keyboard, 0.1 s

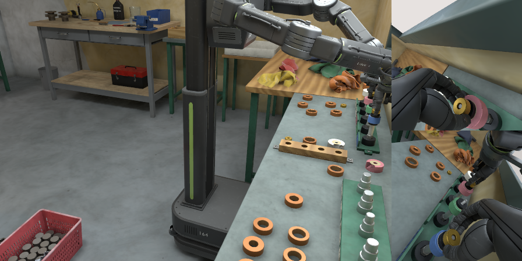R 622 421 1037, 0 100 0, 44 0 90, 23, tips 13 21 104, 20 57 105, 6 57 105, -8 33 56, -18 33 50. L 698 423 1220, 0 100 0, -72 0 -69, 22, tips 13 -22 105, 20 -57 106, 5 -57 105, -8 -34 56, -18 -32 50. Base. Camera 563, 0 43 90, 100 0 0

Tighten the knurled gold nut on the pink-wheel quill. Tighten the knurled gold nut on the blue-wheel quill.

R> r1 e6 x8 thumb 1 8 -2 index -1 -4 -1 middle 0 -3 -1 L> e7 x16 thumb 1 -8 -2 index -1 4 -2 middle 0 3 -1 ring 0 0 -2 little 1 -1 -1
